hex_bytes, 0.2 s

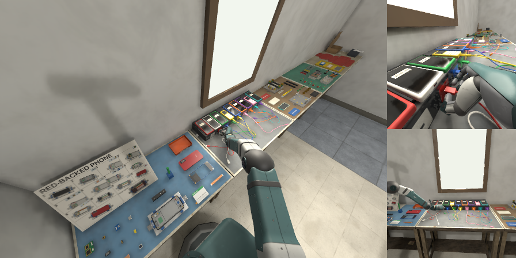R 219 802 651, -48 68 55, 74 -2 67, 15, tips 17 26 107, 17 68 108, 6 44 76. Base. Head 52 50. Camera 825, 0 77 64, 100 0 0

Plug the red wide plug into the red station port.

7797EF7A67F67E8822D6B800800800800800800800800800800800800800800
